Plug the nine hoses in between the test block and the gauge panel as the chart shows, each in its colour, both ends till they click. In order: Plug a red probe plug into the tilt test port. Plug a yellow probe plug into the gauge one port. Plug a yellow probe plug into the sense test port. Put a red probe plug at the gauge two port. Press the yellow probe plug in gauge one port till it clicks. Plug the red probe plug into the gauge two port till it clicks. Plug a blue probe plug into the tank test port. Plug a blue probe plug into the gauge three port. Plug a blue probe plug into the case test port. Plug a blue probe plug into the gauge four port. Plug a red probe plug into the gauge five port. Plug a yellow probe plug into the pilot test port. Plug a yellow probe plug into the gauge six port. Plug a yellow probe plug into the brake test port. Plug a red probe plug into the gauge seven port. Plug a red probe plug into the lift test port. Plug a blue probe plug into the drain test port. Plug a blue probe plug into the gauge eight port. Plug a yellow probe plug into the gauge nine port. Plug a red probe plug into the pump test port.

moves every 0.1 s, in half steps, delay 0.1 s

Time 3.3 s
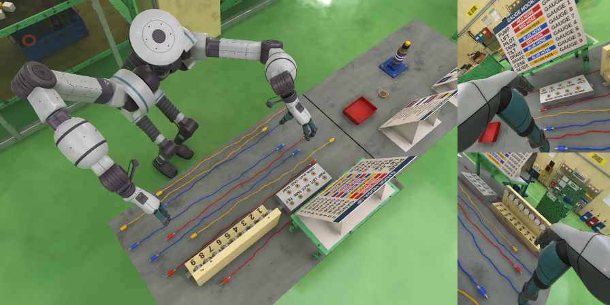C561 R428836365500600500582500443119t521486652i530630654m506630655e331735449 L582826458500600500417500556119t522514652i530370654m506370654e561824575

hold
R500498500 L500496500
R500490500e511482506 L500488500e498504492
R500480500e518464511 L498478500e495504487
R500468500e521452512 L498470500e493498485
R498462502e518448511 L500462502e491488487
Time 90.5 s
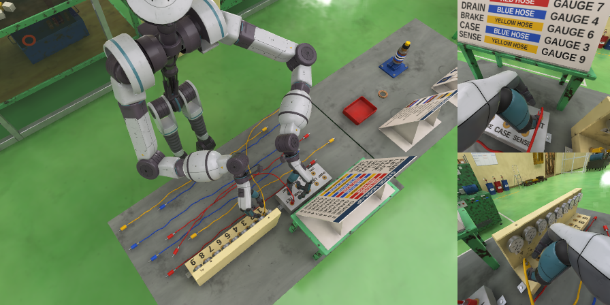C561 R540870376557581484463508407014t521534653i523582655m509555593e413863432 L584870397477581447406494532014t521466653i523418655m509446593e593804545

hold
hold
hold
Le489526506
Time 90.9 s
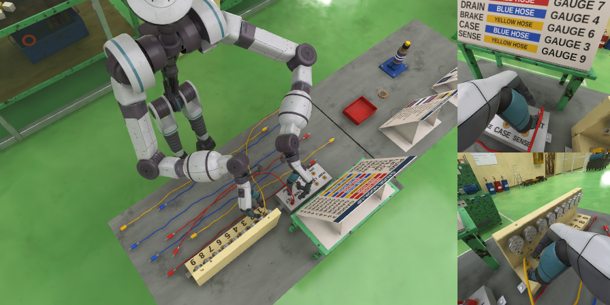C561 R540870376557581484463508407014t521534653i523582655m509555593e413863432 L584870396477581447406494532014t521466653i523418655m509446593e593804545

Le478546512
Le474558513
Le474554511
Le471556510
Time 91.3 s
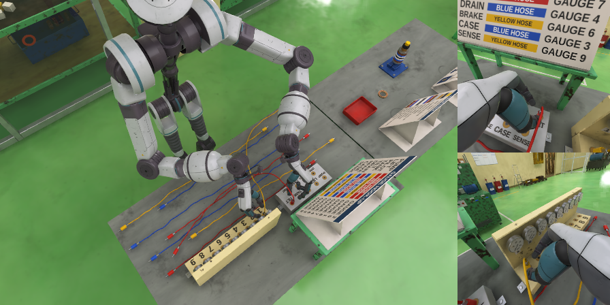C561 R540870376557581484463508407014t521534653i523582655m509555593e413863432 L584870396476581447406494532014t521466653i523418655m509446593e590811547

Le467556510
Le465556507
L500504500e462556505
Le462556503
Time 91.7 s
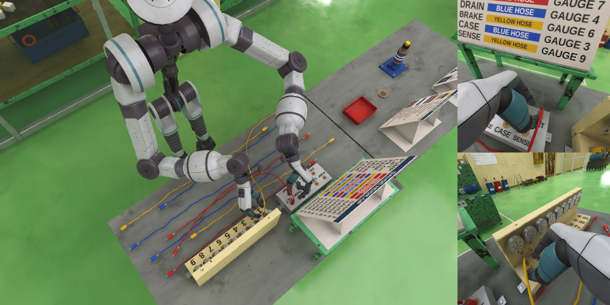C561 R540870376557581485463508407014t521534653i523582655m509555593e412863432 L584870396476582447406493532014t521466653i523418655m509446593e584822549

Le460556502
Le458558502
Le455556499
L500502500e451556497
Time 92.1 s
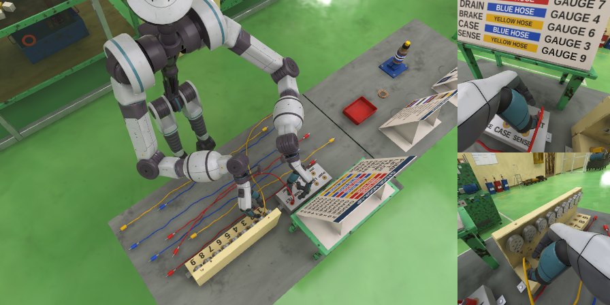C561 R540870376557581485463508407014t521534653i523582655m509555593e412864432 L584870396476582447406493532014t521466653i523418655m509446593e576833549

Le448554494
L500502500e446554492
Le443554489
Le440552487
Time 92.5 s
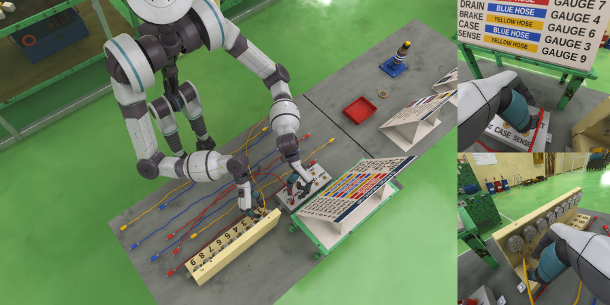C561 R540870376557581485463508407014t521534653i523582655m509555593e412863432 L584870396476582447406493532014t521466653i523418655m509446593e566844548

L500502500e438550484
Le437548482
Le435546478
L500502500e432544474
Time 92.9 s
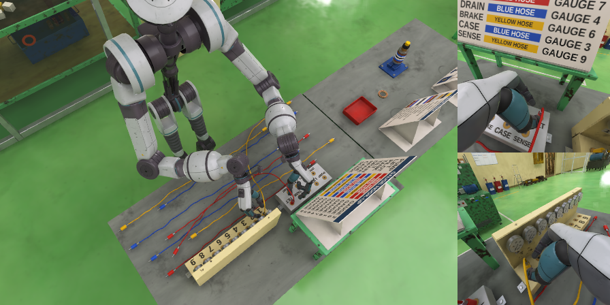C561 R540870376557581485463508407014t521534653i523582655m509555593e412863432 L584870396476581447406493533014t521466653i523418655m509446593e554854545

Le429540471
Le429538469
Le428536467
Le428532463
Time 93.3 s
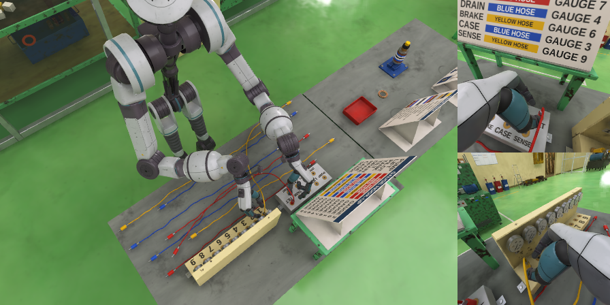C561 R540870376557581485463508407014t521534653i523582655m509555593e412863432 L584870397476581447406493533014t521466653i523418655m509446593e541862540

Le427528461
L500500500e427524457
Le426520455
Le426516453
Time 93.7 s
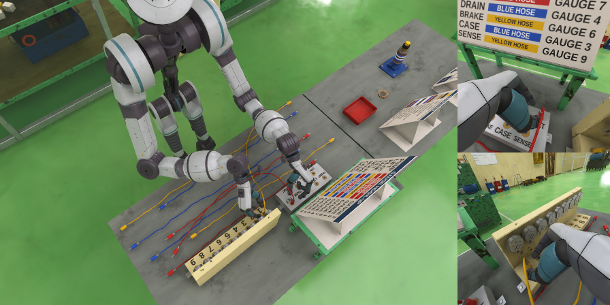C561 R540870376557581485463508407014t521534653i523582655m509555593e412863432 L584870397476581447406493533014t521466653i523418655m509446593e526867532

R491488506498498502500 L496488509502500498500
R469462516498494509500 L482462534507502493500e503502518
R450440524495490517500 L472440556514504487500e532498539
R443436521495486527500 L466438566521506484500e535494536
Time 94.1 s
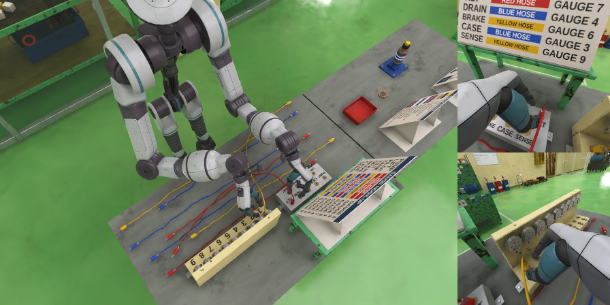C561 R538868377555582485465507407014t521534653i523582655m509555593e411863431 L583868399477583449406494533014t521466653i523418655m509446593e518870528

R441452513494484534500 L467452563527508481500
R439462500493482536500 L469462563529510480500
R436470494493480536500 L470470567529512480500
R429474491493480538500e461464444 L471474573529510480500
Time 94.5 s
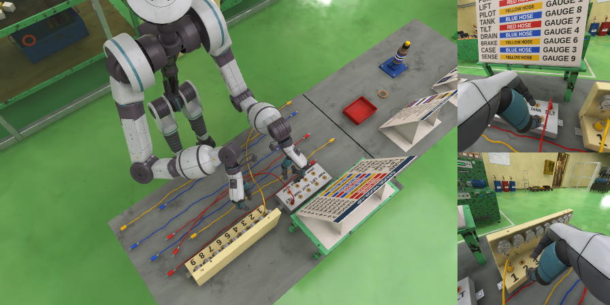C561 R525857381540591485474495403014t521534653i523582655m509555593e406858423 L577857413487592463407502537014t521466653i523418655m509446593e524869535

R425474490493482538500e456460443 L470476579529510480500
R422480487493482536500e449460447 L469480581529510480500
R419484483493482536500e444460452 L469486583531512480500
R417492479493482536500e439458457 L469492583531510480500
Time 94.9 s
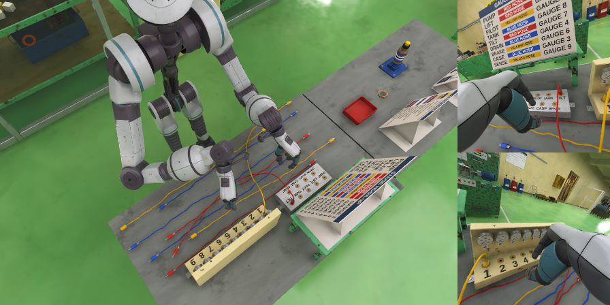C561 R510852379518597483489485402014t521534653i523582655m509555593e397851412 L572852429499598481410507544014t521466653i523418655m509446593e530867544

R416492476495482536500e433456460 L470494585529510480500
R415498472495482536500e430454463 L470500587529510480500
R415504472493482536500e426454467 L472504587531510480500
R415510472493482536500e423452472 L472510587531510480500
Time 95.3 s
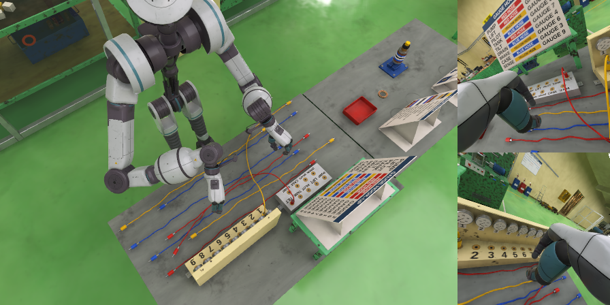C561 R492851374496598479506480402014t521534653i523582655m509555593e383843404 L566851447513599500415512551014t521466653i523418655m509446593e536865556

R417512471493482536500 L474514585529510480500
R417516471495482536500 L475518580528510478500
R419520471493482536500 L480522575528508478500
R421524470492482534500 L485526568531508480500
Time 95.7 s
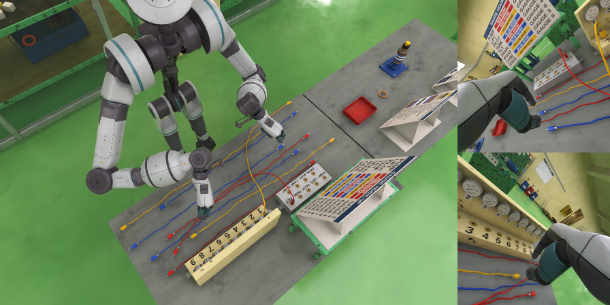C561 R474853368475593472524478405014t521534653i523582655m509555593e368833399 L562853465529594517421513559014t521466653i523418655m509446593e541861570

R425528470492482534500e433450491 L487530562531508480500
R429532471492482534500e439450491 L489534557529510480500e508482549
R433536472492482534500 L487538558529510480500e502484553
R441538477492482534500 L479540561529510480500e482492556
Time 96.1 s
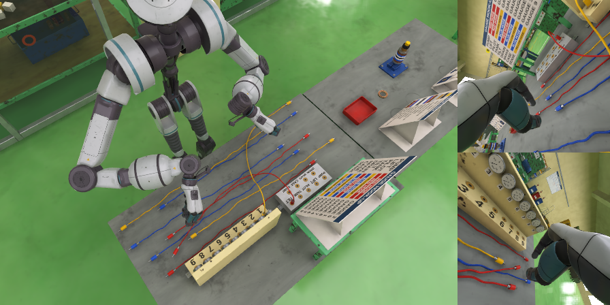C561 R457858361458583463541481411014t521534653i523582655m509555593e354823398 L559858478544584532427513567014t521466653i523418655m509446593e544857581

R445542478494482534500 L474544564528508478500e459504561
R450550481494482534500 L472550565526508479500e432512568
R454556482494484532500 L475556560525508481500e420514571
R464560484494486524500 L481560547519506484500e413514564
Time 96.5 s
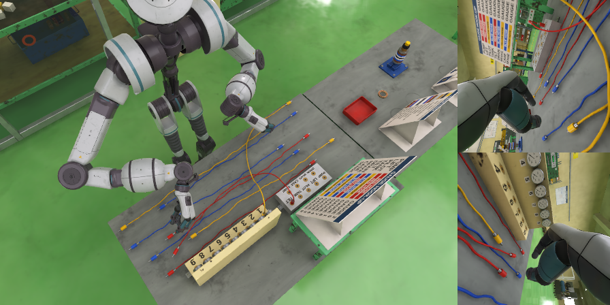C561 R445866356445569453556488418014t521534653i523582655m509555593e346817398 L555866491557570544433509573014t521466653i523418655m509446593e537857593

R473558489497492515500 L488560533514504489500e413514554
R482548491497496507500 L494548520e430510538
R491534496 L496534511e462502524
L499518504e488498511
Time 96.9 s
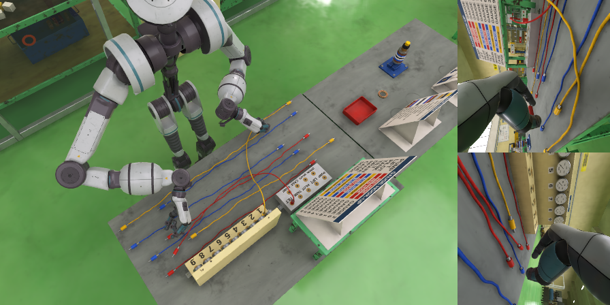C561 R439877353440560447562493422014t521534653i523582655m509555593e344817399 L553877499564560548436507576014t521466653i523418655m509446593e520860604

Le499498504
R500502500
hold
hold
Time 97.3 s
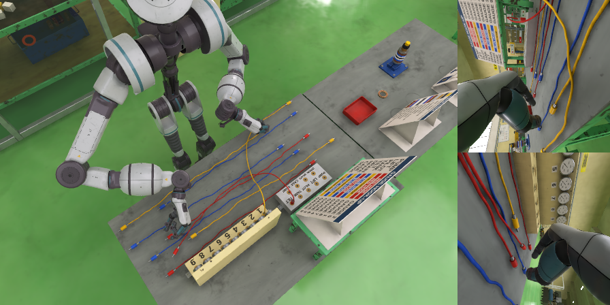C561 R439879353440560447562493422014t521534653i523582655m509555593e344817400 L553879500564560548436507576014t521466653i523418655m509446593e518859605

hold
R502498500
R502498498 L502496498
R502498498
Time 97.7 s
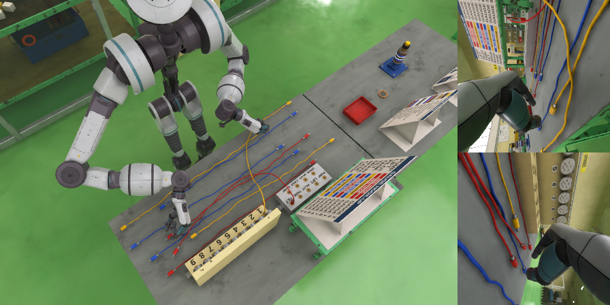C561 R439879353440560447562493422014t521534653i523582655m509555593e344817400 L552879500564560548436507576014t521466653i523418655m509446593e518859605

hold
hold
hold
R496538503t500502500i500498500 L498542500500502500500i500499500
R493574505 L496576503t500496499i500504499m500500499
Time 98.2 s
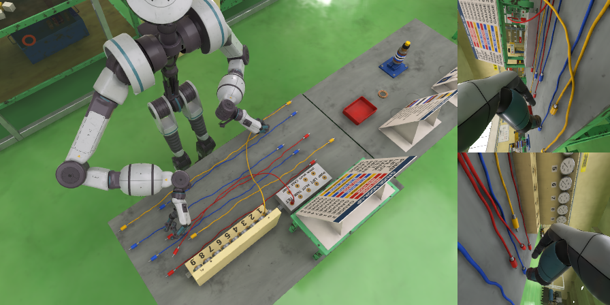C561 R439879353440560447562493422014t521534653i523582655m509555593e344817400 L553879499564560548436507576014t521466653i523418655m509446593e519860605

R493574505t500501500 L495576505t500499500i500501500m499500500
R498538500500500500500 L498540500t500498500i500502500
R502520500 L500522498t501493499i501506499m500500497e505498503
R500520502 L500520500t500500501i500500501m501500500
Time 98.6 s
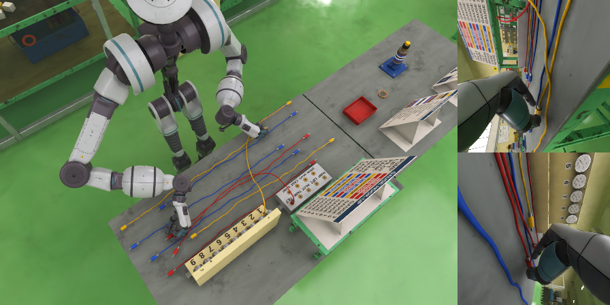C561 R438890353440560447562493422011t522536653i523580655m509555593e345822402 L552891500564560548436507577011t521464653i523419654m508446593e516859607

R500514500 L500514502t500498500i500502500
Lt502504501i499497501m500500502
Rt503503500i501495499 Lt502500501i500500501
Rt503504501i501493500 Lt502497501i500503501
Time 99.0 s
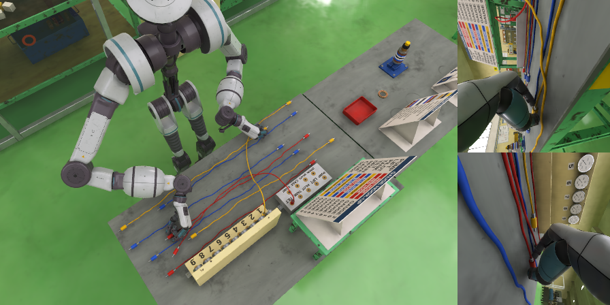C561 R438892353440560447562493422011t519536653i523581655m509555593e346823403 L552892500565560547437507577006t519460653i523422654m509446593e516859607

Li500504500
Rt503506500i501493500 Lt502495500i501506500
Rt503508499i502490499 Lt502493500i501508500
Ri502489499
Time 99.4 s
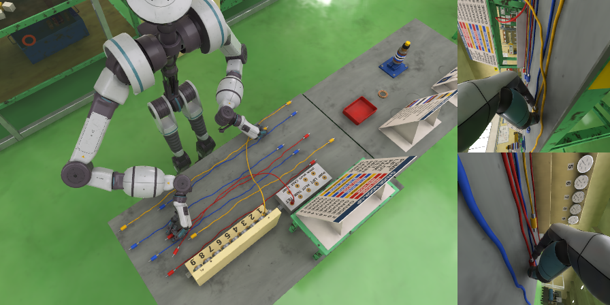C561 R438892353440560446562492422008t519539654i523579656m509555593e346823403 L552892500565560547437508577004t519458654i523423656m509446593e516859607

Rt503506500i502488499 Lt502495499i501508498
R496510499t502500500 Lt503486495i503516494m500500497
Rt503508498i503484495m500499499 Lt504478491i504525490m500501496
Rt503517494i504476491m500499496 Lt504476490i505528488
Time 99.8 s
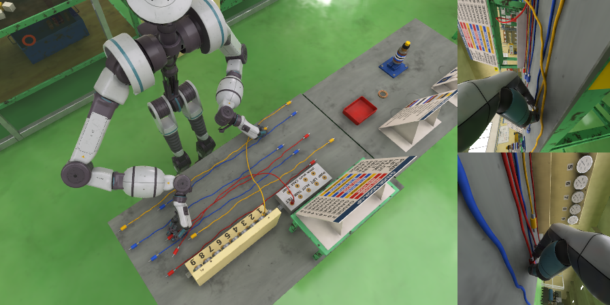C561 R438892353440560446562492422001t519544654i523576657m509555593e346823403 L552892499565560547437508577000t520456654i523424656m509446592e516859607

Rt505525491i506469487 Lt504476491i505529489m500500496
Rt504523491m500500496 Lm500500496
R496504501t504523491i506468487m500500496 L502502502m500500496
R496490501m500500496 L502488502m500500496
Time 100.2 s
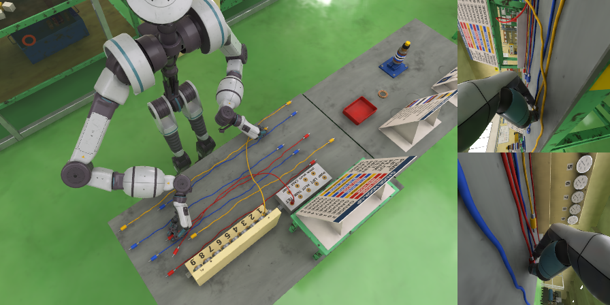C561 R439892353441559446562492422000t520546653i523575657m509554589e345823403 L552892499565560547437508577000t520454653i523425656m509446587e516859607

R499462506502502498500t504522492m500500496 L500474502499500504500
R509422513498504488500i506469488m500500496e489474488 L496458499495498505500t504478492i505525490m500500496
R517396523494506481500t503517495i504476492m500500496e489470488 L491454498493496507500t503485496i503518494m500500496
R520390531494506479500t504519494i505475491m500500496e492476489 L489454496490496510500t503488497i502516495
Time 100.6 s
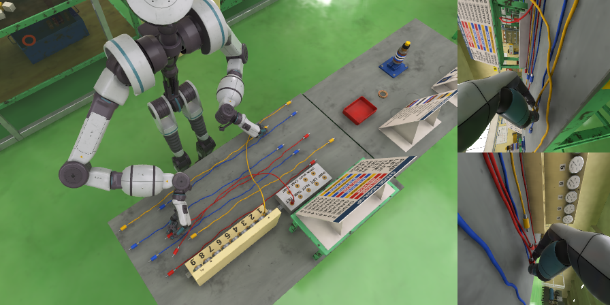C561 R439884354442561446561490422000t520545653i524573656m509554584e344820402 L552888499564562546437508577000t520455653i524426656m509446583e517859608

R525388534493508475500t504523492i505473490m500501497e497484493 L488454492486496511500t503488497i500514496m500499497
R530394537496510468500t505526490i505472488m500501498e503494493 L488456490482492514500t503487496
R534394540495512462500m500502498e511502494 L496456478479492516500t503484495i502515495m500498499
R539402541496512460500t507526491m500501499e518510497 L507458462479492518500t503486496i502513496
